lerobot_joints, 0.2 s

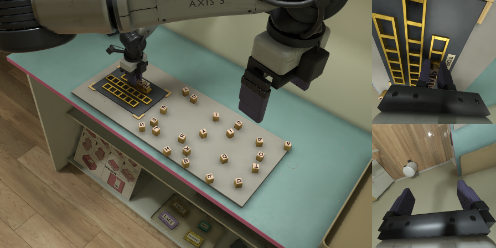R joints 113 4 -98 57 112 -97 53, 607 6 688, 0 0 -100, 0 100 0, 94. L joints -31 53 -77 103 -27 -50 110, -134 290 48, 0 0 -100, -17 98 0, 19. Torso joints 731. Base. Camera 825 -394 1082, -47 48 -74, 67 74 6
{"right_j1.pos": 112.6, "right_j2.pos": 4.3, "right_j3.pos": -97.9, "right_j4.pos": 57.1, "right_j5.pos": 112.2, "right_j6.pos": -97.2, "right_j7.pos": 52.6, "right_grip.pos": 100, "left_j1.pos": -30.9, "left_j2.pos": 53.2, "left_j3.pos": -77.0, "left_j4.pos": 103.5, "left_j5.pos": -27.0, "left_j6.pos": -49.8, "left_j7.pos": 109.8, "left_grip.pos": 20, "t1.pos": 730.7, "forward.pos": 0.0, "left.pos": 0.0, "turn_left.pos": 0.0}

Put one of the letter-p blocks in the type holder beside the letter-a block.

{"right_j1.pos": 112.6, "right_j2.pos": 4.3, "right_j3.pos": -97.9, "right_j4.pos": 57.1, "right_j5.pos": 112.2, "right_j6.pos": -97.2, "right_j7.pos": 52.6, "right_grip.pos": 100, "left_j1.pos": -30.9, "left_j2.pos": 53.2, "left_j3.pos": -77.0, "left_j4.pos": 103.5, "left_j5.pos": -27.0, "left_j6.pos": -49.8, "left_j7.pos": 109.8, "left_grip.pos": 33, "t1.pos": 730.7, "forward.pos": 0.0, "left.pos": 0.0, "turn_left.pos": 0.0}
